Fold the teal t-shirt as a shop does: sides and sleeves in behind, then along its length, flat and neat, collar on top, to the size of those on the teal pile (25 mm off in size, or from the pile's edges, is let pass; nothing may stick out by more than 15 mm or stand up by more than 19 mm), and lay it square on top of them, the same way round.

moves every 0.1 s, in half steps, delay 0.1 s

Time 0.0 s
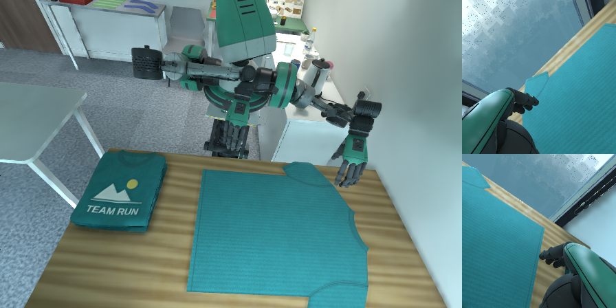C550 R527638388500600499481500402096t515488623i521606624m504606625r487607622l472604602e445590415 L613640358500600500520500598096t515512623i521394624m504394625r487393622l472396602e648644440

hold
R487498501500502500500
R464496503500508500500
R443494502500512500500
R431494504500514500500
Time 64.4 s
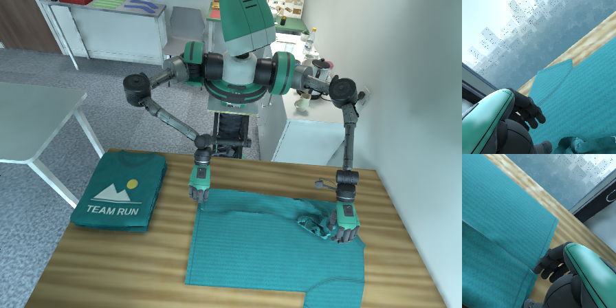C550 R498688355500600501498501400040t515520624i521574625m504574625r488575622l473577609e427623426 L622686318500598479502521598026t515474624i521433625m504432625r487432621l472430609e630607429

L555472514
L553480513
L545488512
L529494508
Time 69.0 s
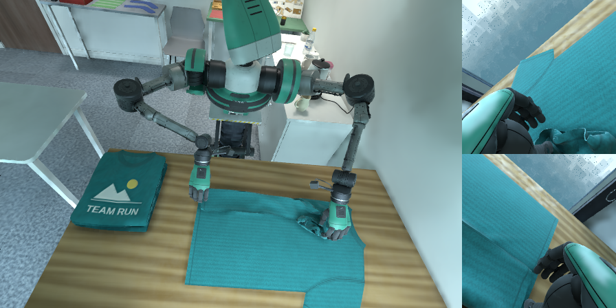C550 R498688355500600501498501400040t515520624i521574625m504574625r488575622l473577609e422623417 L613691323501600500502500600028t515475624i521432625m504431625r487431621l472429609e633598416

L500514500
hold
hold
hold
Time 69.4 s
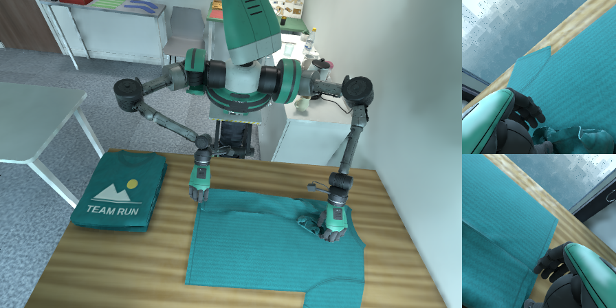C550 R498688355500600501498501400040t515520624i521574625m504574625r488575622l473577609e422623417 L613694323500600500502500600028t515475624i521432625m504431625r487431621l472429609e633599415

L500504500
L501510498
L501516498
L499516497
L498514499
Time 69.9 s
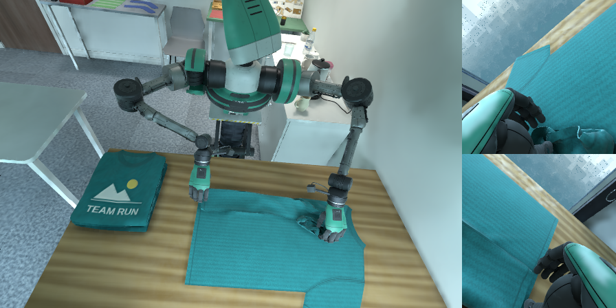C550 R498688355500600501498501400040t515520624i521574625m504574625r488575622l473577609e422623417 L613696322500600500502500600028t515475624i521432625m504431625r487431621l472429609e632600414

L500510500
L502506501
L500504500
hold
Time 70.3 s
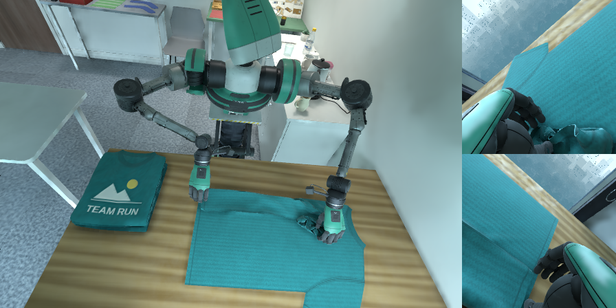C550 R498688355500600501498501400040t515520624i521574625m504574625r488575622l473577609e422623417 L613698322500600500502500600028t515475624i521432625m504431625r487431621l472429609e632601413

L500500500
hold
Lt500499500r500505500l500504500
Lt500492498i500504499m500502499r500506500l500506500
Lt501484496i499508498m500504499
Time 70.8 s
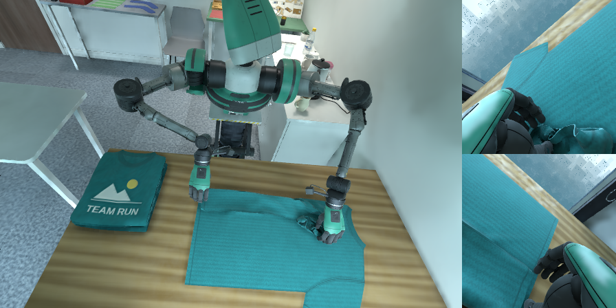C550 R498688355500600501498501400040t515520624i521574625m504574625r488575622l473577609e422623417 L613699322500600500502500600026t515473624i521432625m504432625r487435621l472432609e632601413

Lt501481494i499510497m500506498
Lt501486496
Lt501492498i500505499m500504499r500502500l500502500
hold
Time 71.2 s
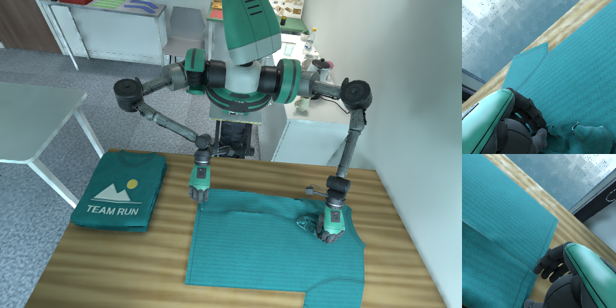C550 R498688355500600501498501400040t515520624i521574625m504574625r488575622l473577609e422623417 L613699322500600500502500600000t517455619i520442622m504438623r487437621l472435609e632601413

Lt500497500i500503500m500503500r500503500l500503500
Lt500497499i500504500m500503500r500503500l500503500
Lt500496499r500503500
Lt500496499i500505499m501503500r500503500l500503500
Lt501495499r500503500
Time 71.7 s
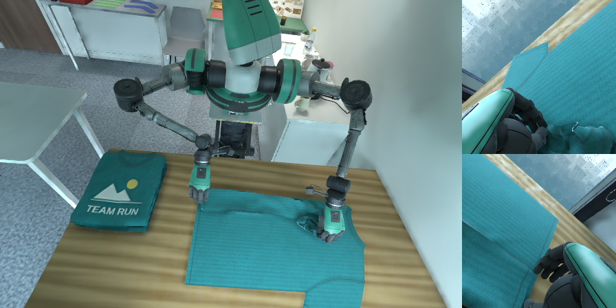C550 R498688355500600501498501400040t515520624i521574625m504574625r488575622l473577609e422623417 L613699322500600500502500600000t516454620i521443624m504441623r487441621l472439609e632601413

Lt501495498i500506498m500503500l500503500
Lt501494498r500502500
Lm500502500r500502500l501502500
Lt501494498i500507498m500502500
Lt501494498r500502500l500502500
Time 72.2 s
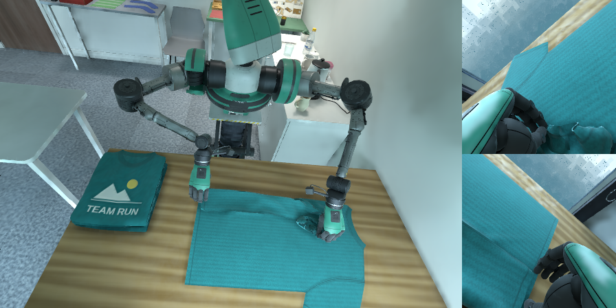C550 R498688355500600501498501400040t515520624i521574625m504574625r488575622l473577609e422623417 L613699322500600500502500600000t516453620i521444624m504445624r487445621l473443609e632601413

Lt501493498m500502500
Lt501493497i499508497
Lm500502499r500501500l500501500
Lt501492496i499509497r500502500l500501500
Lt501492497
hold
L500498500
L500494500m500502500l501501500
L500488500
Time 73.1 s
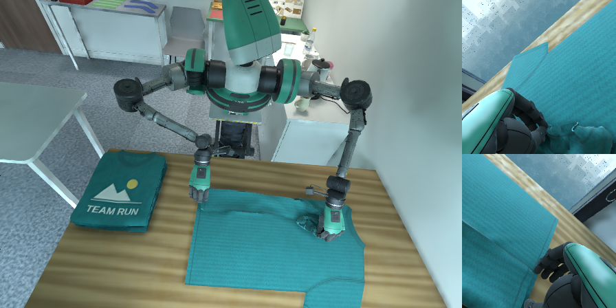C550 R498688355500600501498501400040t515520624i521574625m504574625r488575622l473577609e422623417 L613698322501600500502500600000t516452621i521444624m504446623r487448621l472445609e632601413

L500482500i499509497
L503478499
L503474499t501491496i499510497r500501500l500501500
L503474499t499509504i500500501m500499502
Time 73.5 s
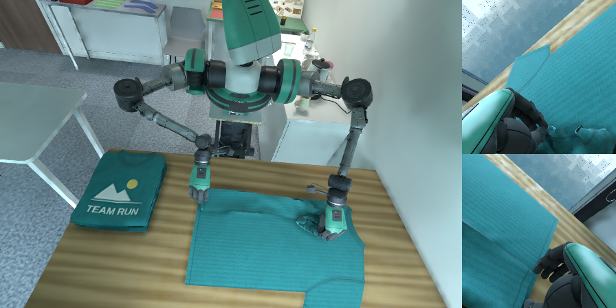C550 R498688355500600501498501400040t515520624i521574625m504574625r488575622l473577609e422623417 L613695322500600500502500600000t516453621i521444625m504447624r487448621l473446609e633599414

L502480501t499505504i500503501m500502502r500504500l500505500
Li500505500r500501500l500501500
Lt501500500i500503499m500501500l500499500
L500500500t501490496i500507497m500503498r500498500
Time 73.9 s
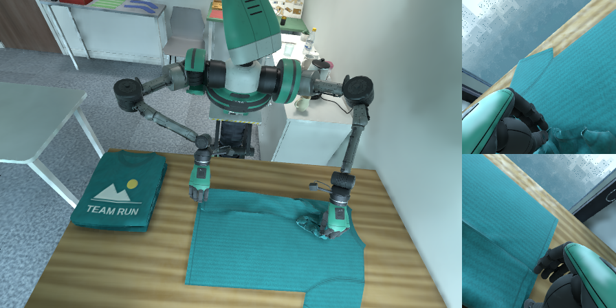C550 R498688355500600501498501400040t515520624i521574625m504574625r488575622l473577609e422623417 L613692322500600500502500600000t515459625i521447626m504448626r487451621l473449609e634598416

L499500502t501491497i500505498
L498498506502500501500t501498499i500501500m500499500r500496500l500497500
L498498510504500500500t500505500i500498500m500495500r500495500l500495500
L497498512504500500500t500506501i500497500r500495500l500495500
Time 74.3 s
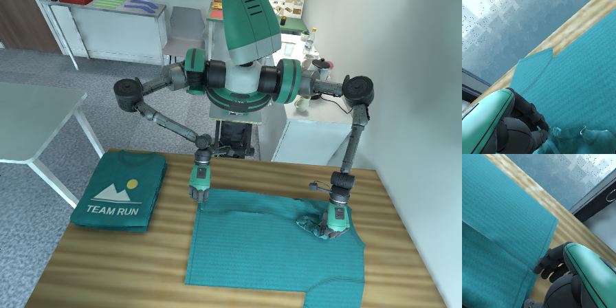C550 R498688355500600501498501400040t515520624i521574625m504574625r488575622l473577609e422623417 L613692323500600501502499600000t515457624i521447626m504448625r487448621l473446609e634598416

L495500513504500500500
L497502514506500500500
L497502512506500500500
L497502512506500500500
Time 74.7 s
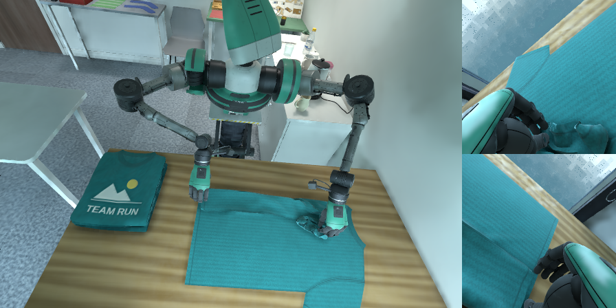C550 R498688355500600501498501400040t515520624i521574625m504574625r488575622l473577609e422623417 L612692326500600505502495600003t515462625i521444626m504444625r487444621l472442609e634598417

L497506514
L497510514504500500500
L497516512504500500500
L498520510506500500500
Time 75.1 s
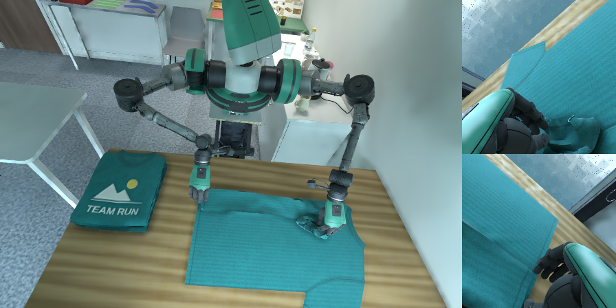C550 R498688355500600501498501400040t515520624i521574625m504574625r488575622l473577609e422623417 L612693328500600508502492600003t515463625i521444626m504444625r487444621l472442609e635598417

L500524504
L501524498
L499520491
L498510484496500498500
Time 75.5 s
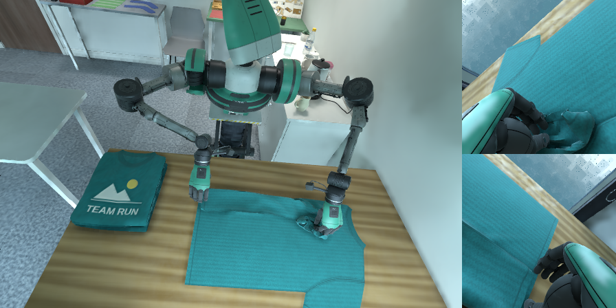C550 R498688355500600501498501400040t515520624i521574625m504574625r488575622l473577609e422623417 L612698329500599511502489599003t515463625i521444626m504444625r487444621l472442609e634601415

L500504478496500500500
L500502474496500500500
L501500472496500500500
L500500470494500500500
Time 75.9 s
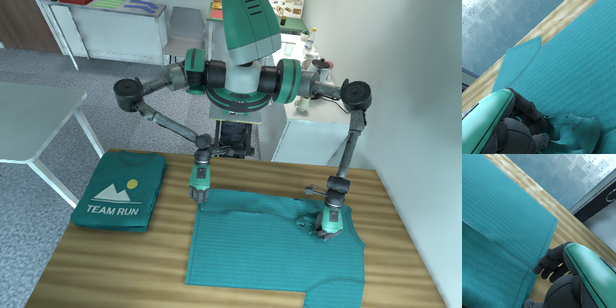C550 R498688355500600501498501400040t515520624i521574625m504574625r488575622l473577609e422623417 L612700324500600508502492600003t515463625i521444626m504444625r487444621l472442609e632603412

L501500472
L502500475496500500500
L502500475496500500500
L502500475494500500500
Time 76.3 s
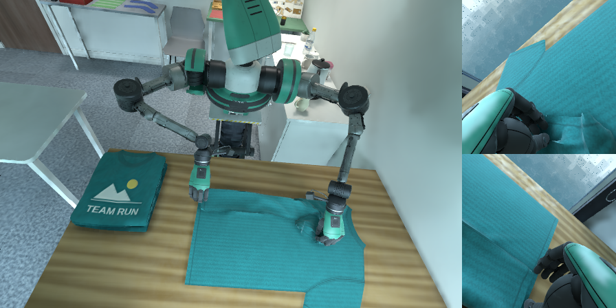C550 R498688355500600501498501400040t515520624i521574625m504574625r488575622l473577609e422623417 L612700318500600505502495600003t515463625i521444626m504444625r487444621l472442609e630606410

L500500478
L500500478496500500500
L501500481
L501500481496500500500
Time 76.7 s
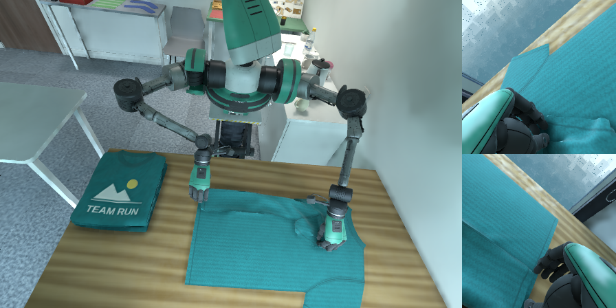C550 R498688355500600501498501400040t515520624i521574625m504574625r488575622l473577609e422623417 L612700314500600502502498600003t515463625i521444626m504444625r487444621l472442609e628608408

L502500484
L502500486
L499500491498500499500
L500500496
